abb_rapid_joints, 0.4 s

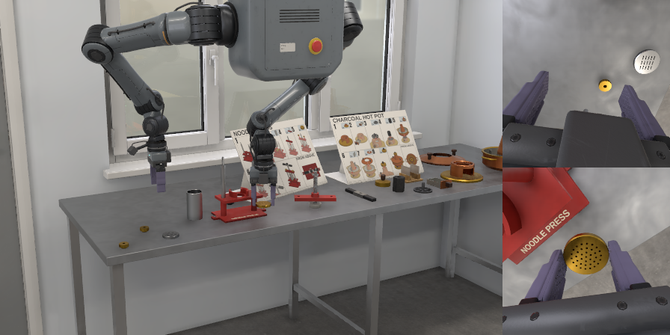R joints 53 14 -119 98 -56 -40 19, 211 -50 831, 0 0 -100, -47 -88 0, 55. L joints 81 47 -132 106 -43 -18 45, 354 287 904, 0 0 -100, -99 15 0, 94. Torso joints 609. Base. Camera -1715 1017 1529, 86 -45 -25, -47 -88 0
T_ROB_R: MoveAbsJ [53.4,14.1,-118.6,98.2,-56.3,-40.4,19.2], vmax, fine, tool0;
T_ROB_R: g_MoveTo 55.1;
T_ROB_L: MoveAbsJ [81.1,47.0,-132.2,105.7,-43.2,-17.7,44.6], vmax, fine, tool0;
T_ROB_L: g_MoveTo 94.0;
Set_torso [608.7];
Set_base [0.0,0.0,0.0];

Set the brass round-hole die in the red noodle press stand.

T_ROB_R: MoveAbsJ [61.4,13.6,-109.3,107.7,-73.5,-34.4,62.6], vmax, fine, tool0;
T_ROB_R: g_MoveTo 44.0;
T_ROB_L: MoveAbsJ [81.3,47.0,-132.2,105.7,-43.4,-17.7,44.7], vmax, fine, tool0;
Set_base [-0.1,0.1,0.0];
